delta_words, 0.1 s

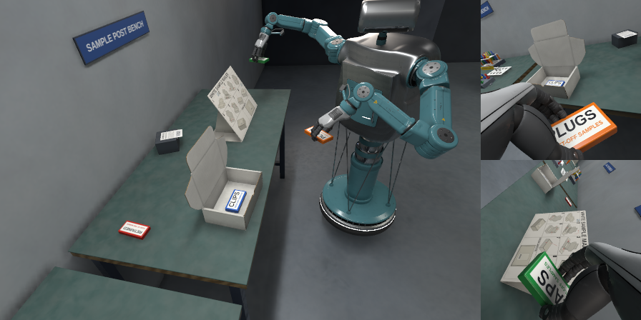R 59 521 1663, -21 97 15, -57 0 -82, 49, tips 16 16 124, 21 80 125, 5 80 125. L 260 610 919, -19 93 32, 87 0 49, 50, tips 15 -10 125, 21 -75 126, 5 -75 125. Base. Camera 1604, -6 61 79, 99 10 0

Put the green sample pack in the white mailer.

R left 1 tipaway 0 close 15t500521496i500489499m500490498 L right 0 close 15t501482498i499512498m500505499 B532557457
